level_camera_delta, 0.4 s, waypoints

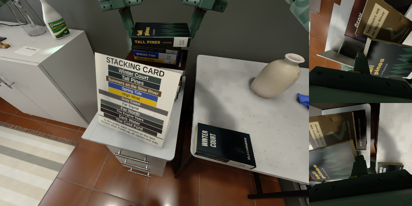R 116 177 419, -15 99 2, 99 15 -8, 0. L -75 180 431, 16 99 -1, 99 -16 -6, 0. Base. Head 9 52. Camera 1186, 0 78 62, 100 0 0

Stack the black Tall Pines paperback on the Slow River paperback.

R492498498500499503500 L508498496500501497500 B508515489
